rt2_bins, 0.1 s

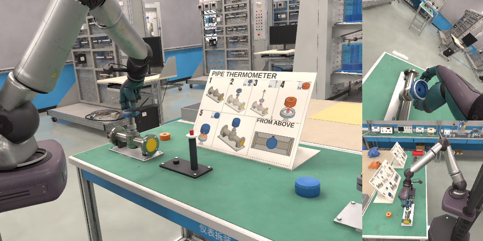R 394 299 954, 0 1 -100, -17 99 1, 52, tips 15 13 124, 24 80 125, 6 79 125, -10 43 56, -22 42 51. Base. Camera 190 -858 1214, 31 92 -26, 94 -34 -8

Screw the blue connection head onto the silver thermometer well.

0 127 128 128 127 128 125 157 127 129 128 128 128 128 128 128 128 128 128 128 128 128 128 128 128 128
